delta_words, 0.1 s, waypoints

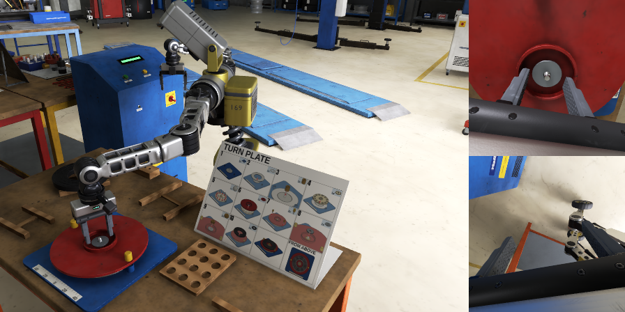R -300 611 1977, 0 100 0, 100 0 6, 104. L -377 720 919, 0 100 0, -82 0 -57, 54. Base. Camera 793, 1 45 89, 100 -1 0

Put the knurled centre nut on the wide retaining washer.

R right 1 tipaway 0 L left 30 up 20 away 70 tipaway 0 open 1 B500500500
